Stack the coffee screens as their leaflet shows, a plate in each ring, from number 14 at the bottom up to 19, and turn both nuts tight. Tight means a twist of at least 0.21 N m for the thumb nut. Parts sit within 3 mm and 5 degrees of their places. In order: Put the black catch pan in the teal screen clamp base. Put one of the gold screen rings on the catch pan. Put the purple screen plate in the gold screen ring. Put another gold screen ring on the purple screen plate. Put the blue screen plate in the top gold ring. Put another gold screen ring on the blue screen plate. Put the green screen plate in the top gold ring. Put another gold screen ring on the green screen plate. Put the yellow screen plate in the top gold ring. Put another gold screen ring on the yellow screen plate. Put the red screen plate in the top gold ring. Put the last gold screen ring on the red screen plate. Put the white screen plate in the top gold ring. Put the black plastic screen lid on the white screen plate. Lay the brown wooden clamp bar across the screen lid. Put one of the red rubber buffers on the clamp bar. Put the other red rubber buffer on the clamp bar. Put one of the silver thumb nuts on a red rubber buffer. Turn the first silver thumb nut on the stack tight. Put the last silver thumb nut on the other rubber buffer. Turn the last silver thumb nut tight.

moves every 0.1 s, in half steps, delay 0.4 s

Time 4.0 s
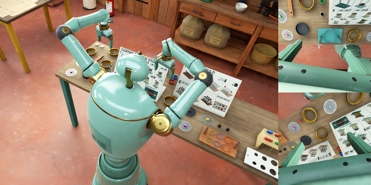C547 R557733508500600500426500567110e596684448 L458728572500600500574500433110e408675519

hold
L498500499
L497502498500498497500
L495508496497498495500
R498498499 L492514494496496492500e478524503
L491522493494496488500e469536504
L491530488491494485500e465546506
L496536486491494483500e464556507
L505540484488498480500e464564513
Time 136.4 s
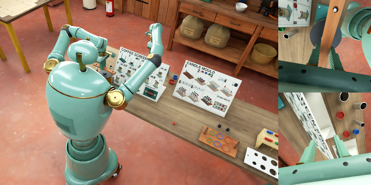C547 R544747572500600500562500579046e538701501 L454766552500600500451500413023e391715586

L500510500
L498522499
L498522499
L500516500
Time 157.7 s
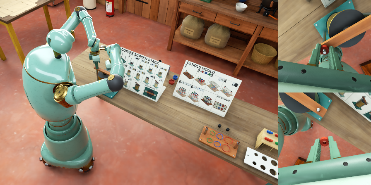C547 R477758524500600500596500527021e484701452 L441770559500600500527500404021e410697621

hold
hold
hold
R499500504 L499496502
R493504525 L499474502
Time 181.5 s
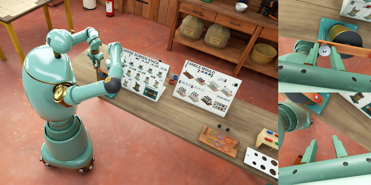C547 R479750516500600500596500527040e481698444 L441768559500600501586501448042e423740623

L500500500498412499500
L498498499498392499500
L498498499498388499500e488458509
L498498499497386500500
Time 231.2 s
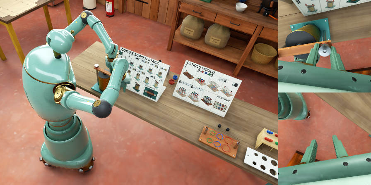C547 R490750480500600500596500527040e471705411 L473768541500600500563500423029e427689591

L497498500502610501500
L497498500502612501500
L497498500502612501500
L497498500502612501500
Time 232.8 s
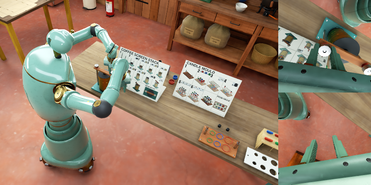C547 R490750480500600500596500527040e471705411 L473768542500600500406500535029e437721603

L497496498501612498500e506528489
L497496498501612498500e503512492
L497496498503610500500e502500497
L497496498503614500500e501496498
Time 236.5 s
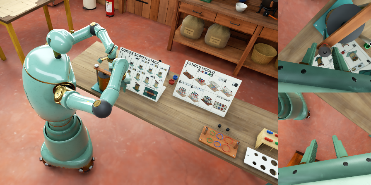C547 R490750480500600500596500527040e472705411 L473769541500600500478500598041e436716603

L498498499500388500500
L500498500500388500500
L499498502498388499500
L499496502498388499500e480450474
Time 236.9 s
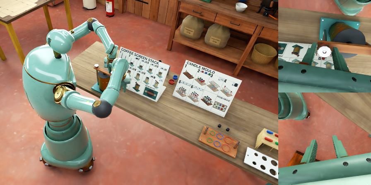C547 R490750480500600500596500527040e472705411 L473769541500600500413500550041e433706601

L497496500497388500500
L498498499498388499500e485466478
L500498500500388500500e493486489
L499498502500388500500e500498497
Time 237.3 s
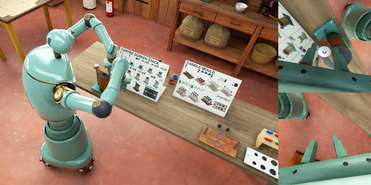C547 R490750480500600500596500527040e472705411 L473769541500600500402500479041e430696597

L499498502498388499500e501504506
L498498499498388499500e501504506
L498498499498386499500e500502503
L498498499498386499500e499500502
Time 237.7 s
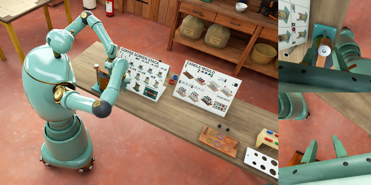C547 R489750480500600500596500527040e472705411 L473768541500600500459500409041e427689592

L499498502498388499500e500498497
L499498502498396499460e497496500
L498498499498432499500
hold
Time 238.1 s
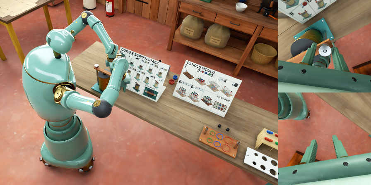C547 R490750480500600500596500527040e471705411 L473768541500600500541500409041e427690592

hold
L497500500500508500500
L497500500500548500500
L497500500500590500500
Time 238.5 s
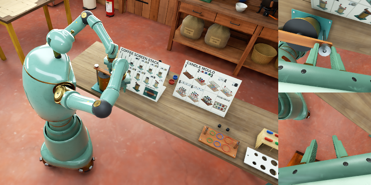C547 R490750480500600500596500527040e471705411 L473768541500600500590500457029e427689592

L497500500502610501500
L497498500502614501500
L497498498502616501500
L497498498502614501500
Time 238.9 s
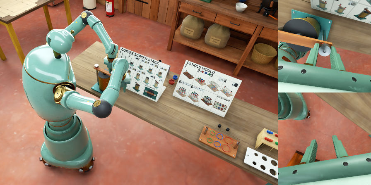C547 R490750480500600500596500527040e471705411 L473768541500600500584500446029e428690593

L497498498502614501500
L497498498502612501500
L497498498502614501500
L497498498502614501500e514554511
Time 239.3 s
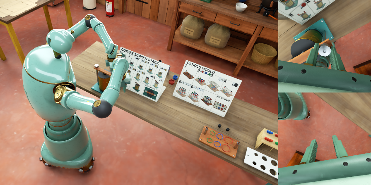C547 R490750480500600500596500527040e471705411 L473768541500600500518500402029e431700599

L497498498500616500500
L497498498500612500500
L497498498500614500500
L497498498500612500500e511552499
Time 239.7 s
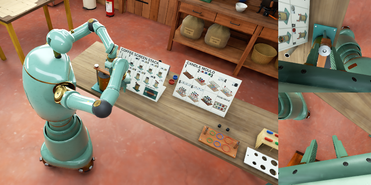C547 R490750480500600500596500527040e471705411 L473768541500600500439500420029e435710602

L497498498500614500500
L497498498501614498500
L497498498503616500500e510550487
L497496498503616500500e507540491
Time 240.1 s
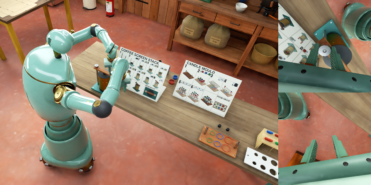C547 R490750480500600500596500527040e471705411 L473768542500600500400500492029e437721603

L497498498500614500500e504520495
L497498498500612500500e501504498
L497498498502614501500e500502500
L497498498502614501500e501500498
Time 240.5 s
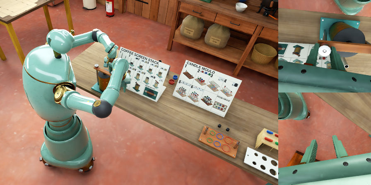C547 R490750480500600500596500527040e471705411 L473768542500600500421500561029e439732602

L497498498503614500500e501498498
L497498498503614500500e500498500
L497498498503614500500e501498496
L497498498501614498500e501498496
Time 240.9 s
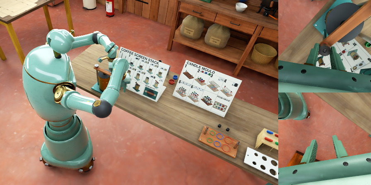C547 R490750480500600500596500527040e471705411 L473769542500600500503500600029e440735602

L497498498501614498500
L497498498501614498500
L497496498501612498500
L497496498501604498500
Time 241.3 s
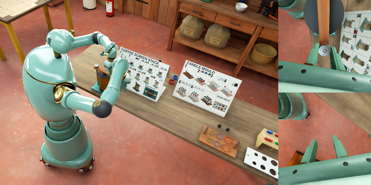C547 R490750480500600500596500527040e471705411 L473769542500600500576500565029e440735601

L497496498500566500500
L497496498500526500500
hold
hold
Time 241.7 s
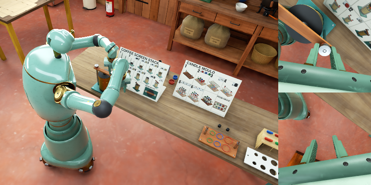C547 R490750480500600500596500527040e471705411 L473769542500600500599500486029e440740600

L497502498
L497506498500500500515
L497506498500500500512
L498504499
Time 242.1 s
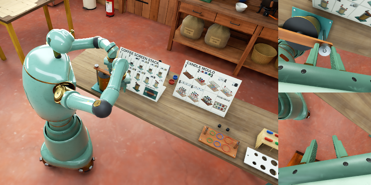C547 R490750480500600500596500527040e471705411 L473769542500600500591500457029e441742599

hold
L498498499498492499500
L498498499498452499500
L499498502500408500500
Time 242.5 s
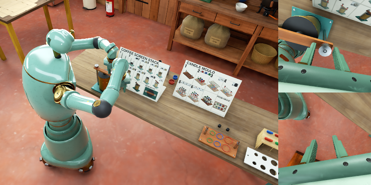C547 R489750480500600500596500527040e471705411 L473770541500600500590500457044e441743599

L499498502500388500500
L500498500497386500500e494460513
L500498500497386500500
L500498500498386499500
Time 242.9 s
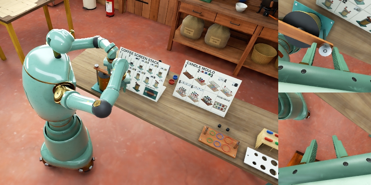C547 R490750480500600500596500527040e471705411 L473770541500600500598500480041e440742599

L498496499498386499500
L497496500498388499500
L499498502498386499500
L500498500497386500500
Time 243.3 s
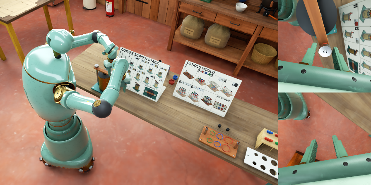C547 R490750480500600500596500527040e471705411 L473770541500600500579500562041e439733602

L498496499499386502500
L497496500499384502500
L497498500498386499500
L499498502498388499500
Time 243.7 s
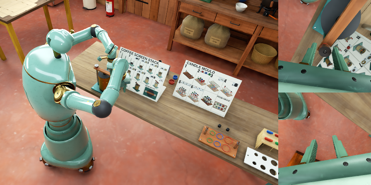C547 R490750480500600500596500527040e471705411 L473769541500600500506500600041e437722603

L500498500500386500500
L500496500500386500500
L500496500498386499500
L497498500498388499500
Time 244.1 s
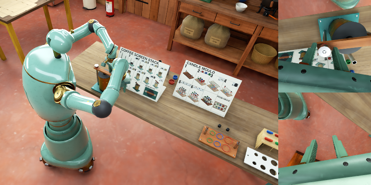C547 R490750480500600500596500527040e471705411 L472769541500600500428500569041e435711602

L497498500497386500500
L499496502500386500500e481450470
L499496502500386500500
L500498500498394499460e488472480
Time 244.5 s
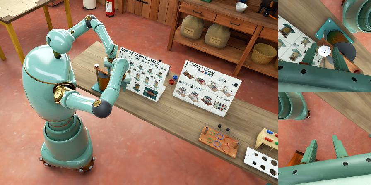C547 R490750480500600500596500527040e471705411 L473768541500600500400500491041e432700599

L500498500498434499500
hold
hold
L499500502500508500500
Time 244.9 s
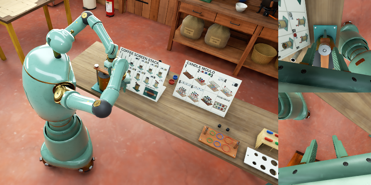C547 R490750480500600500596500527040e471705411 L473768541500600500434500425041e428690592

L497500500500548500500
L498500499502590501500
L498500499502610501500
L498498499500614500500
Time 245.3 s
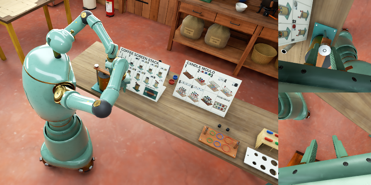C547 R489750480500600500596500527040e471705411 L473768541500600500458500409029e427689591

L498498499500616500500
L497498498500614500500
L497498498502614501500
L497498498502614501500e514542511
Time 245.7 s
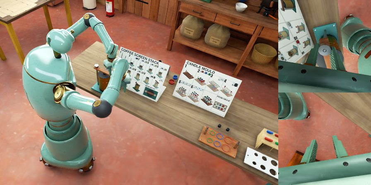C547 R490750480500600500596500527040e471705411 L473768541500600500412500453029e430695596

L497498498500612500500
L497498498500616500500
L497498498502616501500
L498498499501608498500
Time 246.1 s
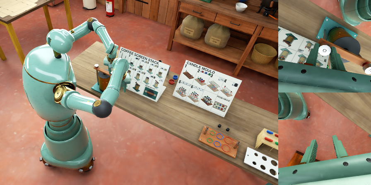C547 R490750480500600500596500527040e471705411 L473768542500600500404500527029e434707601

L498500499500570500500
L498500499500526500500
hold
hold
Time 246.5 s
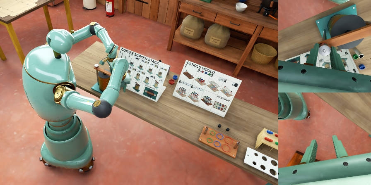C547 R490750480500600500596500527040e471705411 L473768541500600500464500593029e436716603

L498500499500546500500
L498500499500588500500
L500500497500606500500
L500500497501600498500
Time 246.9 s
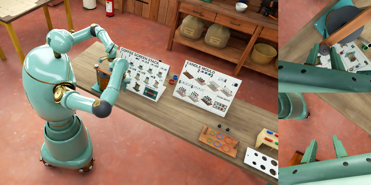C547 R489750480500600500596500527040e471705411 L473768542500600500483500599029e437720603

L498500496500566500500
L497500498
hold
hold
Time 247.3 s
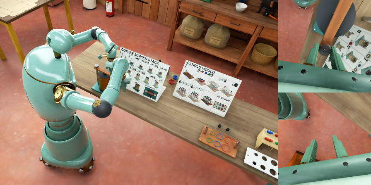C547 R490750480500600500596500527040e471705411 L473768542500600500541500591030e438726603

L497500498500502500515
L497500498500502500512
hold
hold
L499486502
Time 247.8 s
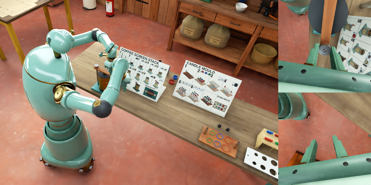C547 R490750480500600500596500527040e472705411 L473768542500600500558500582029e439729603

L496464502
L491442505
L481424511
L467420520
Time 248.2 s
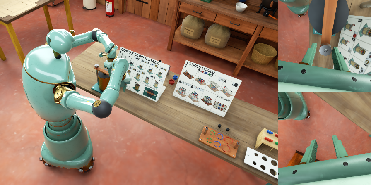C547 R490750480500600500596500527040e471705411 L473768541500600500559500581041e439730603

L450428527
L447448532
L451466530
L467484520500500503500
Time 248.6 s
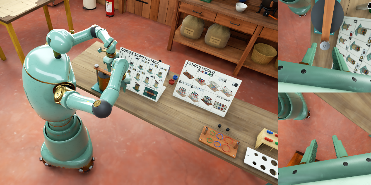C547 R490750480500600500596500527040e471705411 L471757542501600500559500581041e437720603

L484494508
hold
hold
hold
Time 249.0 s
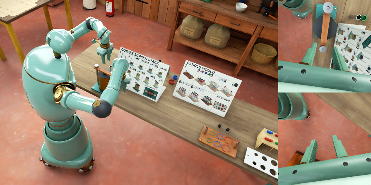C547 R489750480500600500596500527040e471705411 L460745548501600500559500581041e429710610

hold
hold
L500502500
hold
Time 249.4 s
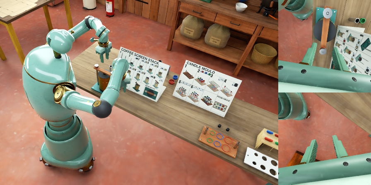C547 R490750480500600500596500527040e471705411 L459745549500600500559500581041e428709611

hold
hold
hold
hold
hold
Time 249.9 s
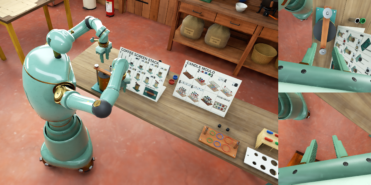C547 R490750480500600500596500527040e471705411 L459745549500600500559500581041e428710611

hold
hold
hold
hold
